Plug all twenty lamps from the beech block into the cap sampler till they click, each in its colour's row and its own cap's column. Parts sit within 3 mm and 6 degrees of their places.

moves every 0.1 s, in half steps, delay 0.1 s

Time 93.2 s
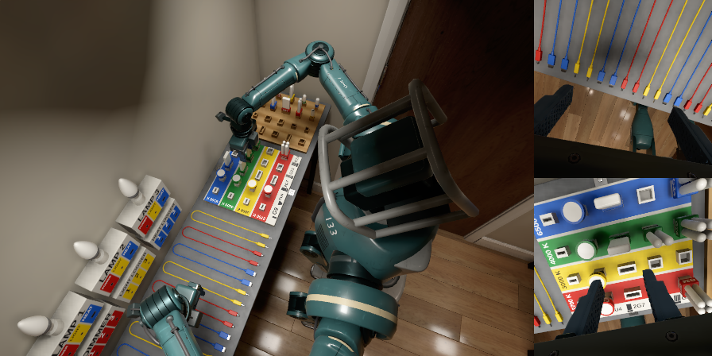C561 R483728398500600500537500593046e546671443 L451708263499600500527500596110e499638207

R578508577
R577508575
R578508577500502500500
R577506575
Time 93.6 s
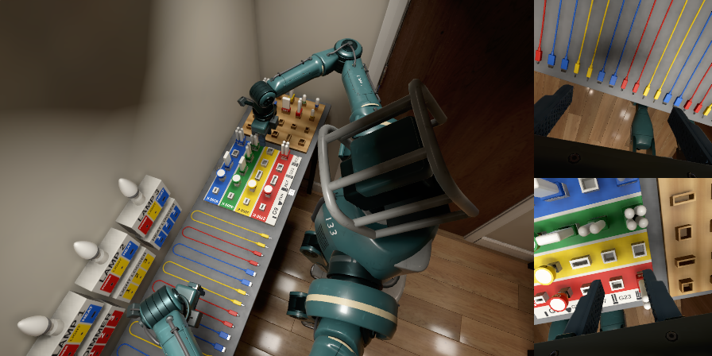C561 R499729414500600500537501593046e570675448 L451708263499600500527500596110e499638207

R578506577
R576506578
R576508578
R578508577502500499500e589524471
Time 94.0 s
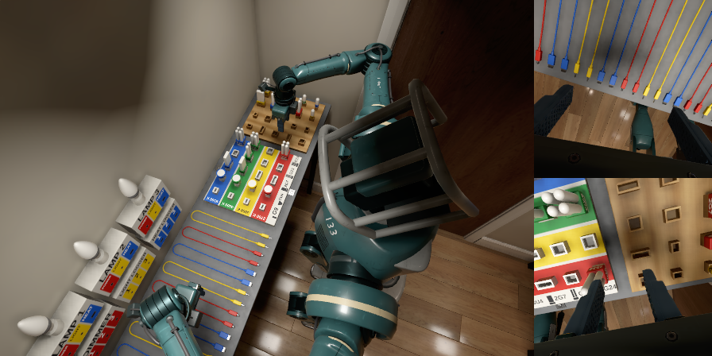C561 R516731431500600499538501593046e592679445 L451708263499600500527500596110e499638207

R578508577e581524468
R575506576e571524467
R569506571
R565506564
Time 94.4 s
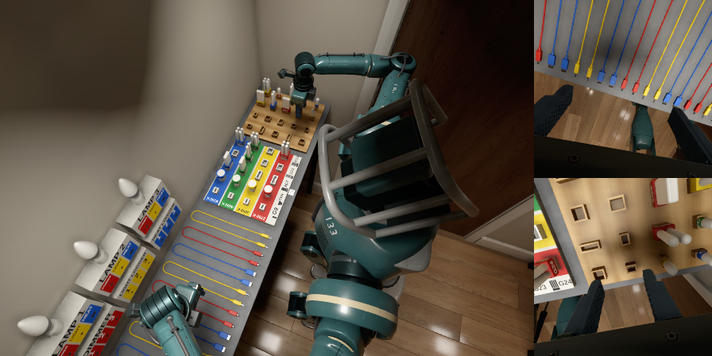C561 R532732447500600499538501593046e608684438 L451708263499600500527500596110e499638207

R551504551
R536504537
R519502521
hold
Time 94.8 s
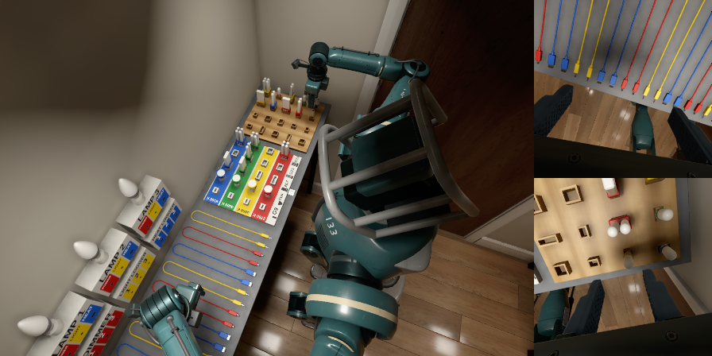C561 R542733456500600499538501593046e614685434 L451708263499600500527500596110e499638207

hold
hold
R499536498500500500483
R499572498
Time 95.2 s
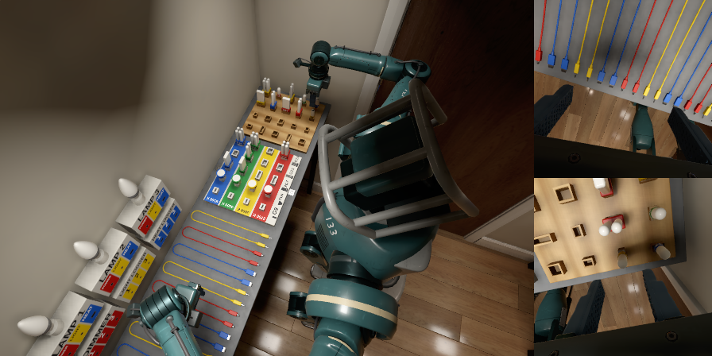C561 R542736457500600500538500593040e614685434 L451708263499600500527500596110e499638207

R500590500e498500501
R498584501e491502505
R500564500e493502504
R500540500
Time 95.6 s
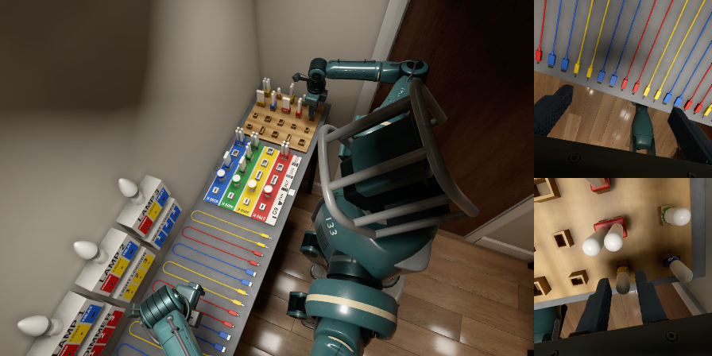C561 R543753457500600500538500593029e613685435 L451708263499600500527500596110e499638207

R500518500
R500506500
hold
hold
R500500500499500498472
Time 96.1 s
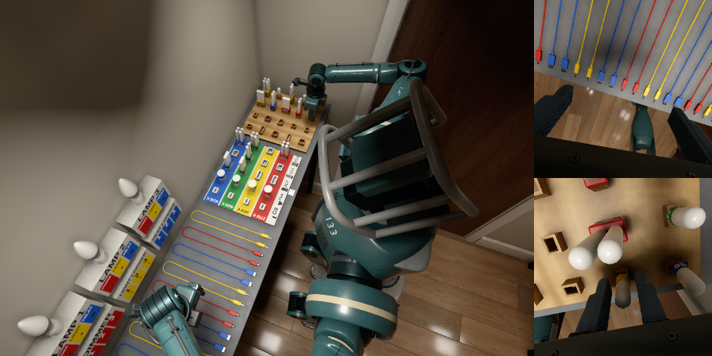C561 R542756457500600500538500593029e612685435 L451708263499600500527500596110e499638207

hold
hold
hold
hold
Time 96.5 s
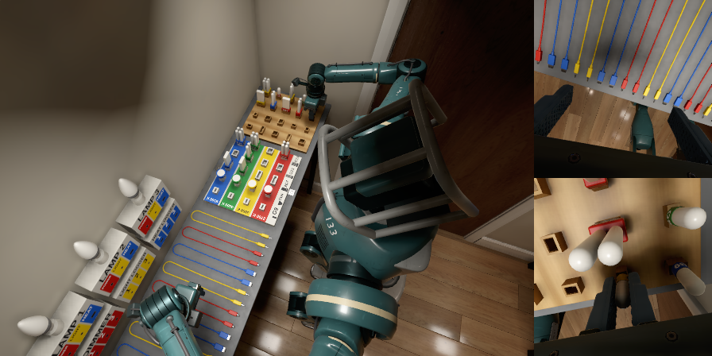C561 R542756457501600499538500593015e612684436 L451708263499600500527500596110e499638207

hold
R500484500
R500456500
R497428495
R494408490500496500500
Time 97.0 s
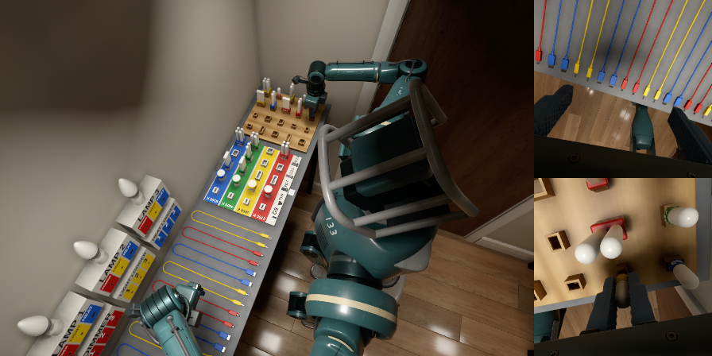C561 R542751457501600499538500593015e613684435 L451708263499600500527500596110e499638207

R483408475500488500500e493504504
R465420453500478500500e476506514
R453442435500468500500
R447466427500464500500
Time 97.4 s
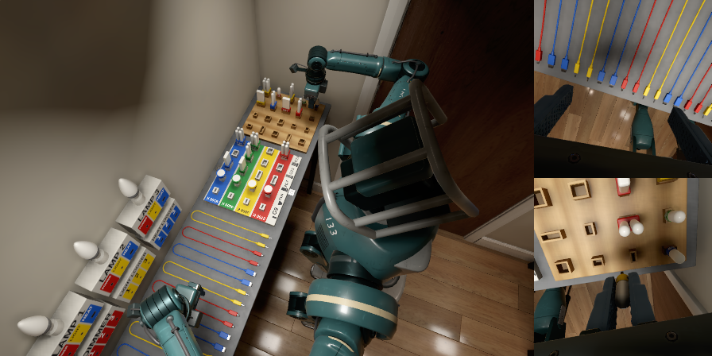C561 R537731450500600500527500596015e609685437 L451708263499600500527500596110e499638207

R446486420500462500500
R444496421500462500500
R444500421498462501500
R445500423498462501500
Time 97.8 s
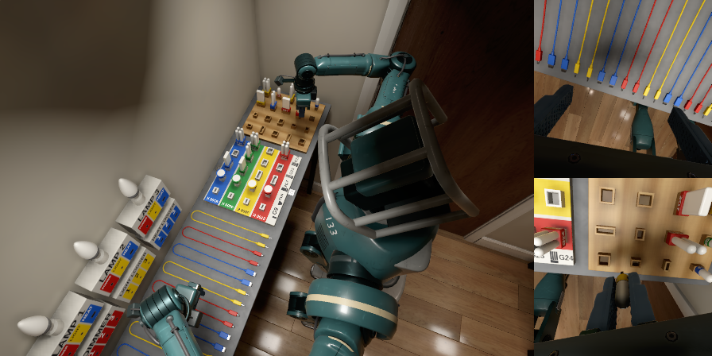C561 R526728433500600501499499600015e598681443 L451708263499600500527500596110e499638207

R445500423498462501500
R444500421498462501500
R445500423500462500500
R444500421500462500500
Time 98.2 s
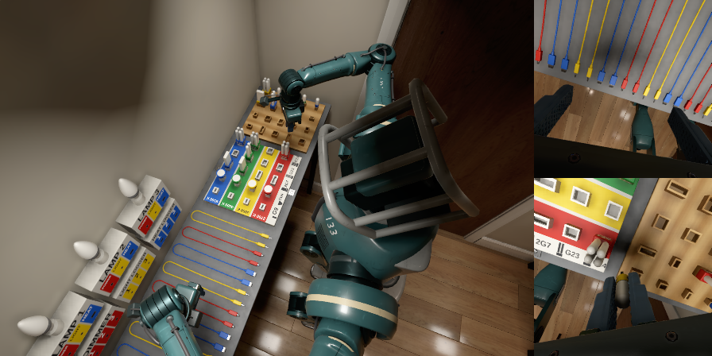C561 R514728417500600500472500596015e580676447 L451708263499600500527500596110e499638207

R446500420498464501500e401476501
R447500422498464501500
R446500425500462500500
R445500423498462501500
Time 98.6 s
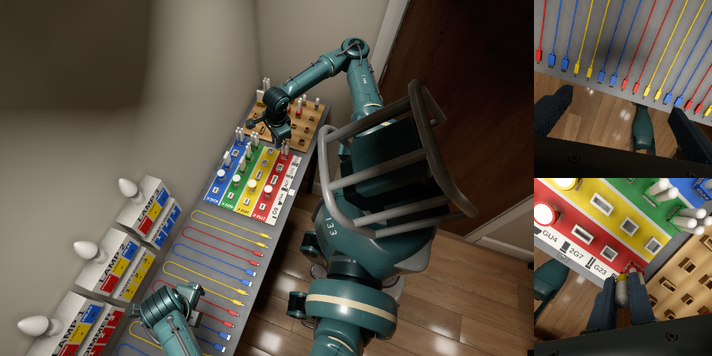C561 R502728400500600500446500584015e558672446 L451708263499600500527500596110e499638207

R444500421498462501500
R444500421498462501500
R445504423500464500500
R445508423498464501500e409492452
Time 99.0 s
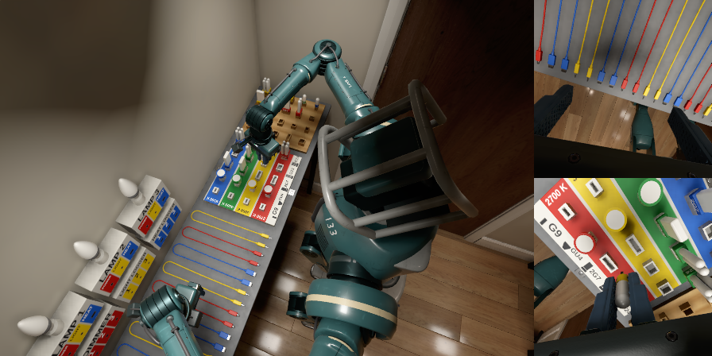C561 R490728383500600500425500566015e536670439 L451708263499600500527500596110e499638207

R448522424498464501500e418498451
R449540425498464501500
R458558441498470501500
R472574461501480502500
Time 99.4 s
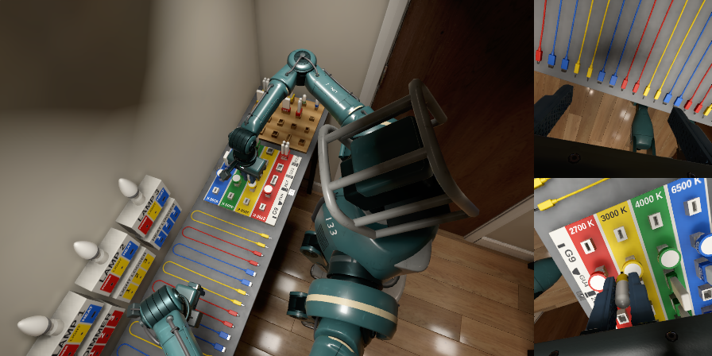C561 R481733369501600500412501547015e523670430 L451708263499600500527500596110e499638207

R486574480501490502500
R496562493
R500540500498500501500
R500518500
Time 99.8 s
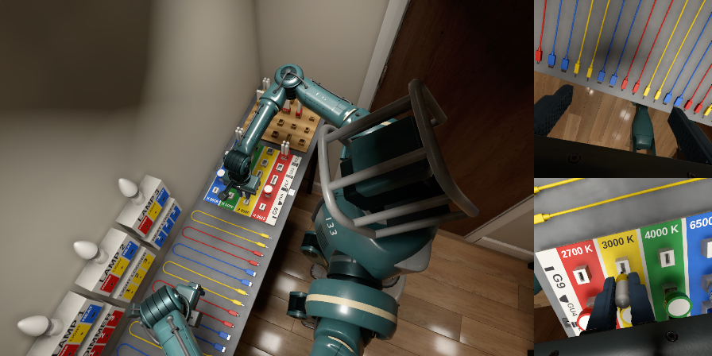C561 R477749363500600500407500538015e516679425 L451708263499600500527500596110e499638207

hold
hold
hold
R501504502
R501508502502500499500
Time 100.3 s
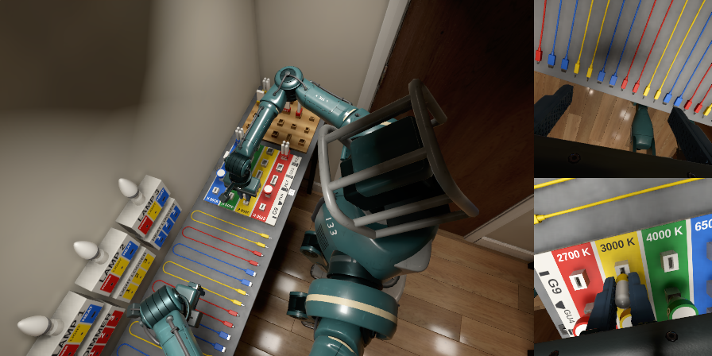C561 R476750363500600500407500538015e516679425 L451708263499600500527500596110e499638207

R500514500
R500518500
R500520500e496500498
R500520500e497502495
